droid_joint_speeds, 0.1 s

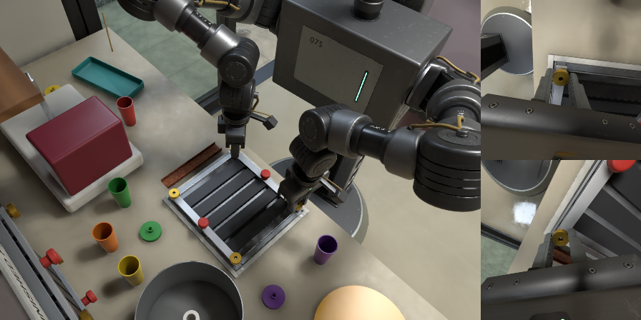R joints 119 14 -112 135 -60 10 -99, 363 -116 44, 0 0 -100, 79 62 0, 24. L joints 118 14 -112 129 -62 13 100, 391 106 44, -1 0 -100, 97 -23 -1, 26. Torso joints 628. Base. Camera 855 281 886, -46 -35 -82, -64 77 3

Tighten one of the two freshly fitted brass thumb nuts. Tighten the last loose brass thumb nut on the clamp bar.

[0.01, -0.02, -0.06, -0.01, 0.04, -0.02, 2.20, 0.84, 0.02, 0.01, -0.06, 0.01, 0.08, -0.02, -2.22, 0.83, 0.007, 0.000, 0.000, 0.00]
